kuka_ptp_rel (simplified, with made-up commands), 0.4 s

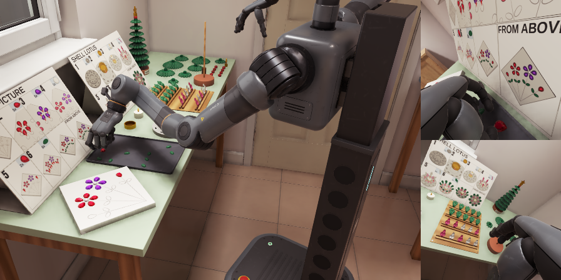R joints 69 131 -55 130 -71 56 -156, 418 -299 1096, 0 1 -100, 100 0 0, 96, tips 17 -13 122, 29 106 123, 6 107 125, -18 107 121. L joints 37 16 -20 65 -9 -105 110, 641 310 783, 8 0 -100, 8 -100 1, 12, tips 17 -27 107, 26 -66 109, 6 -44 75, -13 -40 66. Torso joints 601. Camera -252 1021 1455, 46 -73 -50, -83 -55 3

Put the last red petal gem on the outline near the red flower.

L: PTP_REL {A1 -0.51, A2 -0.71, A3 -0.57, A4 -2.41, A5 -0.19, A6 2.48, A7 1.31}
